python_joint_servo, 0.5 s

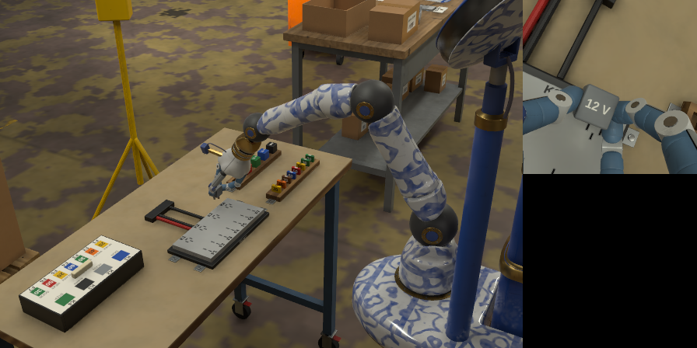R joints -14 23 -12 98 4 28 93, 652 37 89, 53 0 -85, -3 -100 -2, 14, tips 0 -32 146, 5 5 145, -4 5 145. Torso joints 422. Base. Camera -268 1288 1023, 46 -73 -50, -86 -51 -3
arm.servo_j([-0.247, 0.394, -0.210, 1.702, 0.076, 0.493, 1.625])
arm.gripper.move(0.014)
arm.move_thumb(0.000, -0.032, 0.146)
arm.move_index(0.005, 0.005, 0.145)
arm.move_middle(-0.004, 0.005, 0.145)
torso.move(0.422)
base.move(0.000, 0.000, 0.000)

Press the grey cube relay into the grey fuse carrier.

arm.servo_j([-0.531, 0.391, -0.312, 1.726, -0.049, 0.504, 1.926])
arm.gripper.move(0.046)
arm.move_thumb(0.000, 0.011, 0.119)
arm.move_index(-0.035, -0.020, 0.091)
arm.move_middle(0.036, -0.021, 0.090)
